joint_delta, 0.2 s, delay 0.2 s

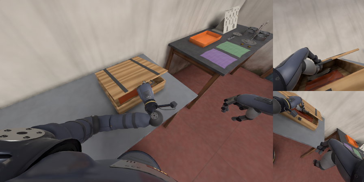R joints 78 96 -75 131 92 -54 1, 399 -319 1054, 0 0 -100, 82 57 0, 26, tips 15 26 125, 24 67 125, 6 68 125, -10 40 66, -21 39 59. L joints 28 12 -69 108 -63 -103 91, 519 63 989, 79 21 -57, -42 -49 -76, 0, tips 16 -41 124, 22 -49 125, 7 -46 123, -10 -43 55, -22 -42 51. Torso joints 734. Base. Head 15 52. Camera 124 19 1438, 59 16 -79, 26 -97 0

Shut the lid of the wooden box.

R500502500501500501500501t500500500m500500501l499500500 L470496478438479512571500t502474488i497515493m497508495r500501500l500500500 E500500
